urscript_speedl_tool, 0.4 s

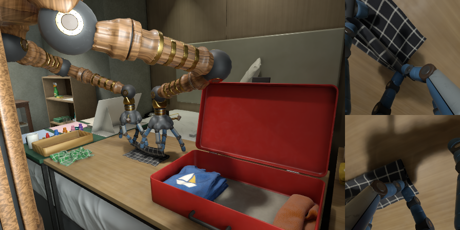R -72 429 1090, 0 100 0, -29 0 -96, 0, tips 0 -8 179, 116 0 177, 0 11 179, -115 0 177. L -252 429 1228, 0 100 0, -65 0 -76, 0, tips 0 10 180, 116 0 177, -1 -9 180, -116 0 177. Base. Camera 502, -1 23 97, 100 4 0

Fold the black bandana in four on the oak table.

speedl(in_tool([-0.022, 0.053, 0.025, 0.00, 0.00, 0.00]), a=5) # right
rq_move(255) # right
set_thumb([0.000, 0.000, 0.000]) # right
set_index([0.000, 0.000, 0.000]) # right
set_middle([0.000, 0.000, 0.000]) # right
set_ring([0.000, 0.000, 0.000]) # right
speedl(in_tool([0.003, 0.060, 0.025, 0.00, 0.00, 0.00]), a=5) # left
rq_move(255) # left
set_thumb([0.000, 0.000, 0.000]) # left
set_index([0.000, 0.000, 0.000]) # left
set_middle([0.000, 0.000, 0.000]) # left
set_ring([0.000, 0.000, 0.000]) # left
set_base([0.000, 0.000, 0.000])
